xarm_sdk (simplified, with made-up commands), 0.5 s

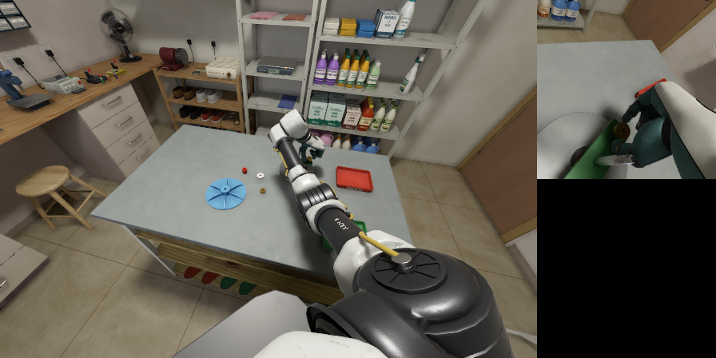R 511 -555 921, 0 0 -100, -25 -97 0, 15, tips 15 26 124, 15 69 126, 6 43 74, -10 40 66, -21 39 59. Base. Head -33 45. Camera 75 -49 1460, 57 -38 -73, -54 -84 1
arm.set_servo_cartesian([510.9, -555.1, 920.7, 179.8, 0.2, -14.4])
arm.set_gripper_position(135)
arm.move_thumb(15.1, 25.6, 124.4)
arm.move_index(15.4, 68.6, 125.6)
arm.move_middle(6.0, 43.1, 73.9)
arm.move_ring(-10.2, 40.1, 65.9)
arm.move_little(-21.4, 38.6, 59.3)
base.move(0.0, 0.0, 0.0)
head.move(-33.0, 44.9)

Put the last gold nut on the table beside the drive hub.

arm.set_servo_cartesian([511.2, -555.1, 920.0, 180.2, 0.3, -4.5])
arm.set_gripper_position(65)
arm.move_thumb(15.0, 29.1, 124.5)
arm.move_index(15.5, 61.2, 125.8)
arm.move_middle(5.8, 43.4, 73.5)
arm.move_ring(-10.1, 40.2, 66.3)
arm.move_little(-21.1, 38.6, 59.1)
base.move(0.1, 0.1, 0.0)
